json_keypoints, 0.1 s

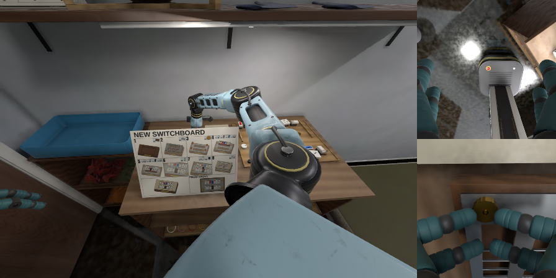R 516 -518 44, 6 5 -100, -63 77 0, 15, tips 18 -16 107, 19 15 106, -19 10 106, -19 -11 106. L 523 143 270, 0 0 -100, 0 -100 0, 112, tips 19 66 131, 19 -66 131, -19 -66 131, -19 66 131. Base. Head -54 46. Camera 101 -66 625, 40 -57 -72, -81 -58 0
{"right": {"points": [507.9, -523.7, 163.2, 526.9, -531.4, 43.6, 504.6, -504.2, 43.5], "thumb": [18.3, -16.5, 107.2], "index": [18.6, 14.9, 106.0], "middle": [-18.6, 10.3, 106.2], "ring": [-18.6, -10.8, 106.1]}, "left": {"points": [523.5, 142.5, 390.4, 523.2, 76.7, 270.3, 523.2, 208.4, 270.4], "thumb": [18.6, 66.1, 131.0], "index": [18.6, -66.1, 131.0], "middle": [-18.6, -66.1, 131.0], "ring": [-18.6, 66.1, 131.0]}, "base": [0.0, 0.0, 0.000], "head": [-0.949, 0.799]}

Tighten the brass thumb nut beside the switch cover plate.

{"right": {"points": [507.0, -525.3, 159.2, 531.4, -538.9, 39.7, 499.1, -499.1, 39.6], "thumb": [18.3, -25.2, 108.8], "index": [18.6, 24.6, 108.1], "middle": [-18.6, 21.8, 107.7], "ring": [-18.6, -21.4, 107.6]}, "left": {"points": [523.5, 141.5, 390.6, 523.4, 75.7, 270.5, 523.3, 207.4, 270.6]}, "head": [-0.946, 0.799]}
